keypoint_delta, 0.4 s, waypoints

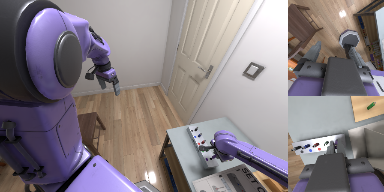R 422 619 176, 34 94 4, 12 0 -99, 12. L -185 332 412, 0 100 0, 86 0 -51, 94. Base. Camera 755, 0 68 73, 100 0 0

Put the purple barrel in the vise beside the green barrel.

R500541500501501488498501512 L500500500 B500500500
